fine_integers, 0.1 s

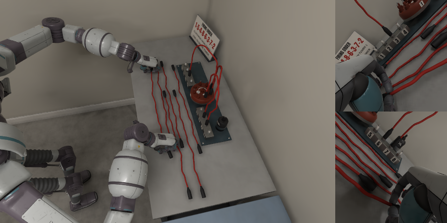R 670 -311 828, 2 -24 -97, 97 -24 8, 0, tips 24 46 132, 29 71 135, 9 56 78. L 825 224 831, 13 20 -97, -95 29 -7, 0, tips 23 -46 133, 29 -70 135, 9 -55 79. Base. Camera 491 -655 1835, 24 47 -85, 89 -46 0
67001,-31144,82821,23119,18005,-1987,0,2409,4610,13211,2901,7103,13478,895,5560,7825,82518,22363,83134,-17393,23319,1199,0,2319,-4586,13253,2914,-6991,13520,866,-5530,7865,0,0,0

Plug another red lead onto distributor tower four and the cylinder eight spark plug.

67666,-32623,85491,23424,18574,1089,36,2610,5825,12686,3001,5803,12778,894,5574,7798,83076,20560,86101,-17518,24610,-1608,0,2619,-5986,12553,3014,-5591,12720,868,-5624,7774,1,2,-2
